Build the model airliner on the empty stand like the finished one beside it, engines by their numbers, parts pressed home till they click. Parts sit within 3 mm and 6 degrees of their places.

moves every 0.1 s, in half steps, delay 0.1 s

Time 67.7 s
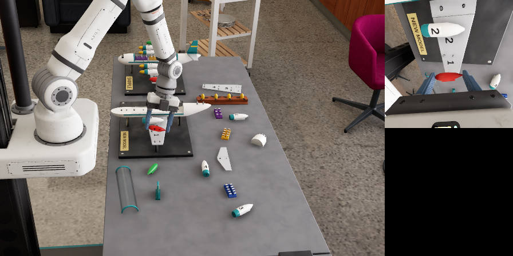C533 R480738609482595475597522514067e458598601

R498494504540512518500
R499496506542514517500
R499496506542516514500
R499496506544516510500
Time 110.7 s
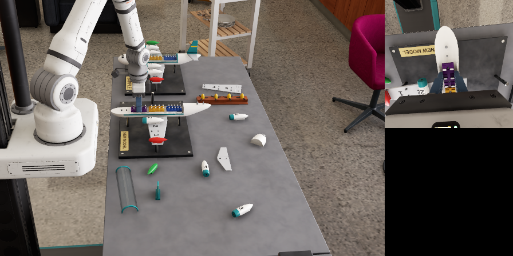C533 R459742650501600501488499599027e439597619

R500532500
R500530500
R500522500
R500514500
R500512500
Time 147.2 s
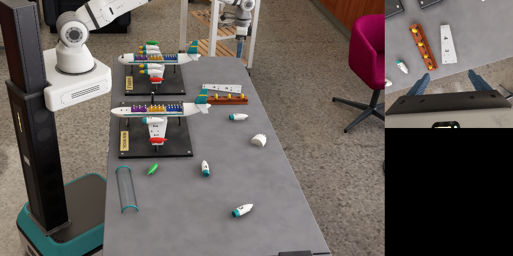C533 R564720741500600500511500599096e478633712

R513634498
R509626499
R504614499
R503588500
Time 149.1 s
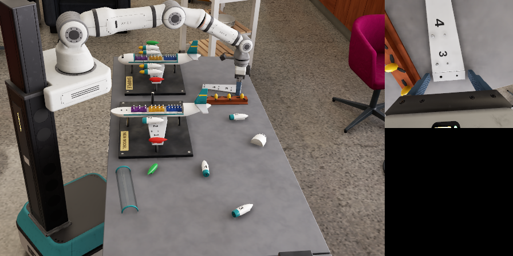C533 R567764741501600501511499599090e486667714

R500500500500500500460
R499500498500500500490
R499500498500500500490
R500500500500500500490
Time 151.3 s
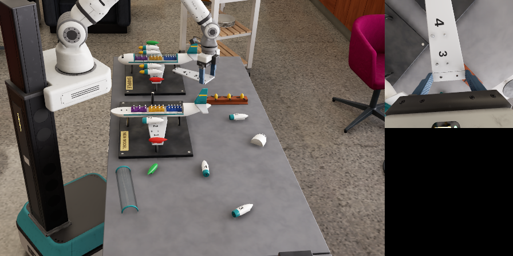C533 R525736706502600500558499581079e465608697

R389500407500548503500
R387502408498550501500
R389504407498552501500
R389506407498552501500
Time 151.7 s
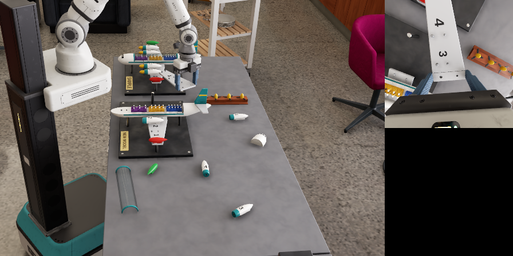C533 R502736687502600500582499557079e456598686

R393510409500552503500
R402516418501550502500
R414522429500544500500
R439528450498532501500
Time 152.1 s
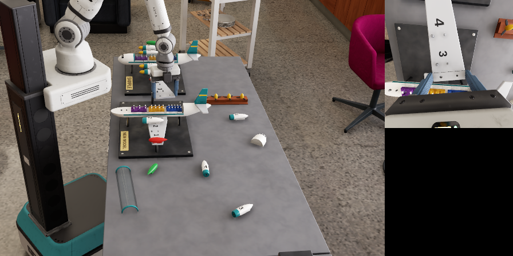C533 R482739669501600500597499524079e449593675

R465530471498518501500
R486520488
R497508495500502500500
hold
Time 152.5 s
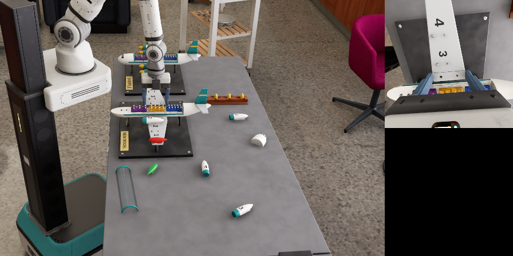C533 R475743663501600499599499512079e451595669

hold
hold
hold
hold
R503504493
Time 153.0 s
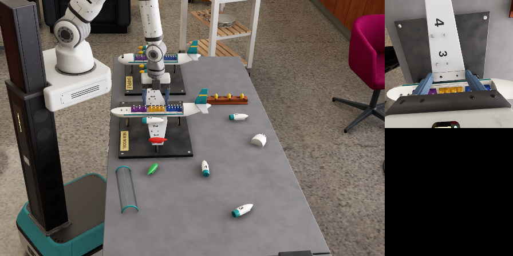C533 R475743663501600499599499512079e451595669

R504510485
R503512488
R501508494
R500504500
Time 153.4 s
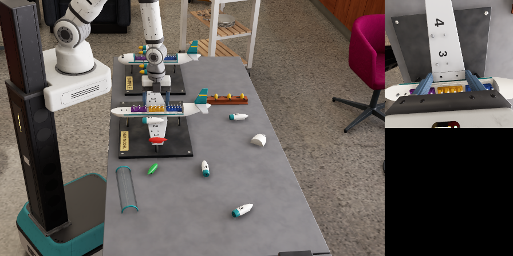C533 R475745661501600499599499512079e452596667

R500504500
R500504500
R500506500
R500508500
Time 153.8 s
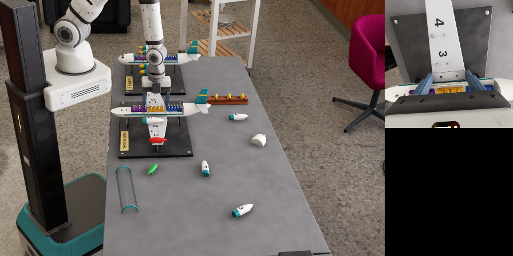C533 R475746661501600499599499512079e453597667

R500508500
R500504500
hold
hold
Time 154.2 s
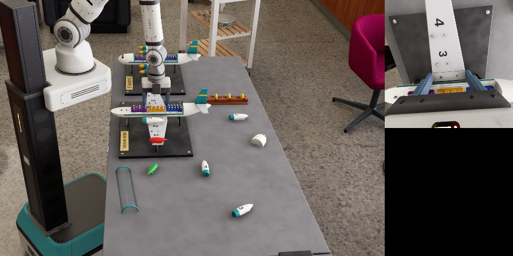C533 R475747661501600499599499512079e454598667

R500512500
R500520500
R500526500
R500530500
hold
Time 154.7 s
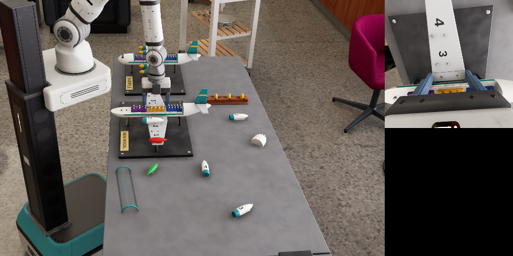C533 R475747661501600499599499512079e455598667

R500526500
R500516500
R500508500
R500506500
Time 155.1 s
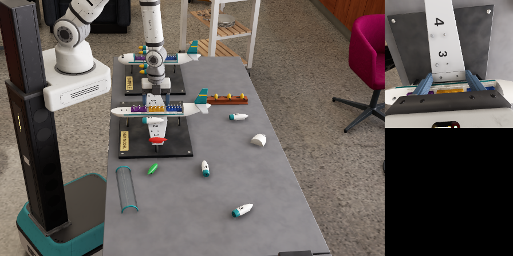C533 R475748661501600499599499512079e455599667

hold
hold
R500500500
R500496500
R500494500
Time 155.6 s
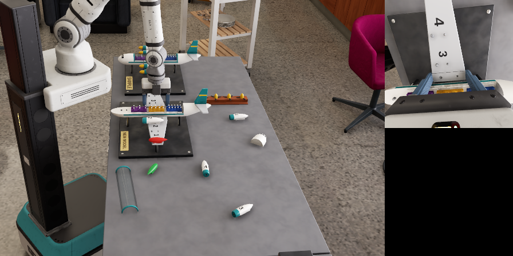C533 R475748661501600499599499512079e455598667

hold
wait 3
R500494500501500502511
hold
hold
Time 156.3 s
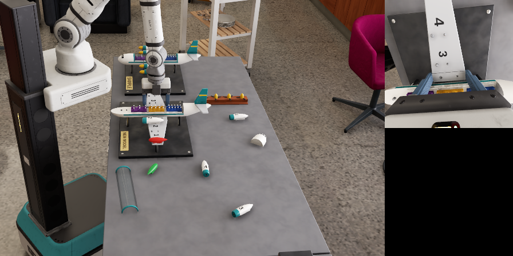C533 R475748661501600500599499512079e455598667

hold
hold
hold
hold
hold
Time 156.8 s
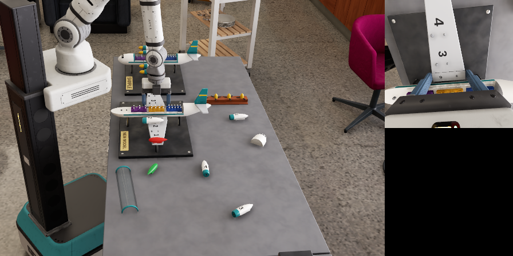C533 R476747661501600500599499512089e455598667

hold
hold
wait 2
R500478500
R503452500500498500460
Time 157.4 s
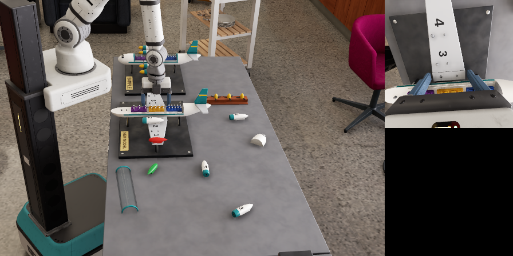C533 R475747661501600500599499512090e454598667

R514420502499494498460
R529402506500486500460
R559396510500470500460
R585404515500454500461
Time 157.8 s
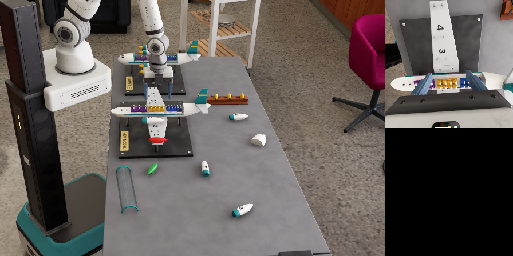C533 R478733662501600500599499517079e442589671

R609422518500440500500
R624442522500430500500
R632464523500424500500
R635480524500420500500
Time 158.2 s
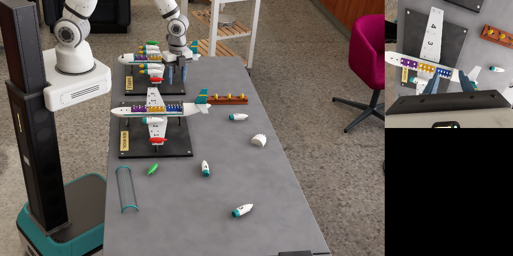C533 R499716665501600500585499553043e439586675

R638494524500418500500
R637504522500418500500
R637520522500420500500
R634534522500424500500
